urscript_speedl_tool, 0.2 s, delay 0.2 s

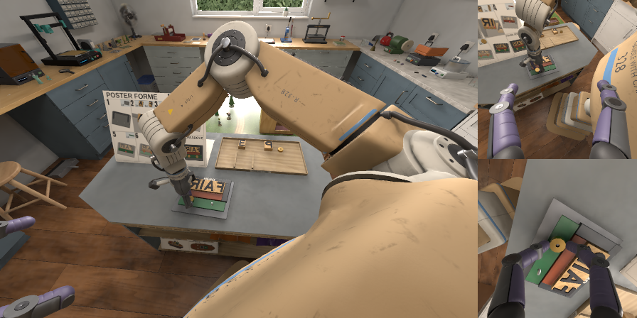R -172 509 284, 0 100 0, -31 0 95, 25, tips 0 -21 146, 0 21 147. L -226 200 42, 49 63 61, 84 -16 -51, 126, tips 0 75 146, 0 -74 147. Base. Head -42 47. Camera 546, 0 73 68, 100 0 0

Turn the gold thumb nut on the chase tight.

speedl(in_tool([0.000, 0.000, 0.000, 0.00, 0.04, 1.84]), a=5) # right
rq_move(243) # right
set_thumb([0.000, 0.024, -0.015]) # right
set_index([0.000, -0.052, -0.023]) # right
speedl(in_tool([0.000, 0.000, 0.000, 0.00, 0.00, 0.00]), a=5) # left
rq_move(0) # left
set_thumb([0.000, 0.000, 0.000]) # left
set_index([0.000, 0.000, 0.000]) # left
set_base([0.000, 0.000, 0.00])
set_head([0.00, 0.00])
